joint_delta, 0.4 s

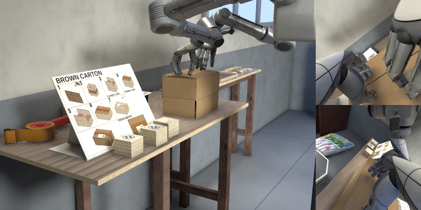R joints 34 41 -28 109 85 -86 -46, 560 -168 223, 0 2 -100, -13 99 2, 99, tips 9 -6 133, 25 113 135, 6 107 137, -12 113 131. L joints 69 27 -89 108 30 -89 111, 599 -32 206, 2 0 -100, -99 -13 -2, 36, tips 14 -25 133, 24 -77 135, 7 -77 135, -11 -79 131. Torso joints 840. Base. Camera -459 1428 485, 62 -75 -24, -77 -64 0

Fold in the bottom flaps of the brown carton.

R539539545553568457566504t499497500i500499500m500506499r500500500 L544520539547557458493502t500501500i500498500m500500500r500500500 B500500500
